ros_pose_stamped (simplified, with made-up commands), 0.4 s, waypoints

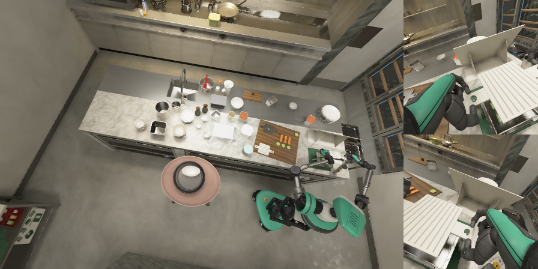R 631 -252 232, -6 36 -93, 99 16 0, 16, tips 19 25 107, 21 67 109, 6 45 62, -10 43 56, -22 42 50. L 594 -41 236, 6 -36 -93, -99 -16 0, 16, tips 17 -24 108, 18 -66 108, 6 -45 63, -10 -43 56, -22 -42 51. Base. Camera -291 1142 1925, 37 8 -93, 32 -95 5
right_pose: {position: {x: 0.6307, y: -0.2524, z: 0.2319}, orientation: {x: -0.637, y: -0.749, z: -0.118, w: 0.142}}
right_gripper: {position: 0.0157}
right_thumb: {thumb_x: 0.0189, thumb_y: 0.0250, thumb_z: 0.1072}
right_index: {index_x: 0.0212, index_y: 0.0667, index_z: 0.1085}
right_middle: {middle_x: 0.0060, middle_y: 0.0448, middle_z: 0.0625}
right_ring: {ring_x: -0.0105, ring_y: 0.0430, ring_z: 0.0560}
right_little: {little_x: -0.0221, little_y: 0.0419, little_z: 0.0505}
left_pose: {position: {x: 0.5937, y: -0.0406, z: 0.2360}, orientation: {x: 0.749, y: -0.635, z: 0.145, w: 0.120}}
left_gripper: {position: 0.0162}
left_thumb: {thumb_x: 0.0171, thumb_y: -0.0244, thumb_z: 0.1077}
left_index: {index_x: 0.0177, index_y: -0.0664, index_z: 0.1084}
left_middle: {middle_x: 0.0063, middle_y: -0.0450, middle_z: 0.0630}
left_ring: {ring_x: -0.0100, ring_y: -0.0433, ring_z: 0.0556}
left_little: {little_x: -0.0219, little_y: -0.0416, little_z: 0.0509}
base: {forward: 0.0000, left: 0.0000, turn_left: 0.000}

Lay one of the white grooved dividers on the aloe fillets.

right_pose: {position: {x: 0.6312, y: -0.2514, z: 0.2241}, orientation: {x: -0.636, y: -0.749, z: -0.118, w: 0.142}}
right_gripper: {position: 0.0005}
right_thumb: {thumb_x: 0.0215, thumb_y: 0.0451, thumb_z: 0.0981}
right_index: {index_x: 0.0211, index_y: 0.0470, index_z: 0.0972}
right_middle: {middle_x: 0.0060, middle_y: 0.0448, middle_z: 0.0624}
right_ring: {ring_x: -0.0107, ring_y: 0.0433, ring_z: 0.0559}
right_little: {little_x: -0.0217, little_y: 0.0419, little_z: 0.0504}
left_pose: {position: {x: 0.5960, y: -0.0399, z: 0.2301}, orientation: {x: 0.749, y: -0.635, z: 0.145, w: 0.121}}
left_gripper: {position: 0.0009}
left_thumb: {thumb_x: 0.0194, thumb_y: -0.0455, thumb_z: 0.0978}
left_index: {index_x: 0.0213, index_y: -0.0470, index_z: 0.0976}
left_middle: {middle_x: 0.0063, middle_y: -0.0447, middle_z: 0.0635}
left_ring: {ring_x: -0.0102, ring_y: -0.0435, ring_z: 0.0554}
left_little: {little_x: -0.0215, little_y: -0.0416, little_z: 0.0509}
